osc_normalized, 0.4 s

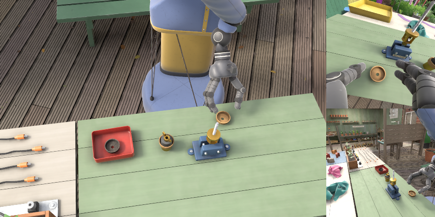R 564 144 83, 76 15 -63, 31 -94 14, 78, tips 0 -51 177, 15 50 178, -15 50 178. Camera 1254 -59 1171, -52 -3 -86, -8 100 1

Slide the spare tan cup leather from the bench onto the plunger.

[0.000, 0.011, -0.083, -0.004, -0.002, 0.015, -0.03, 0.000, 0.000, 0.000, 0.000, 0.000, 0.000, 0.000, 0.000, 0.000]
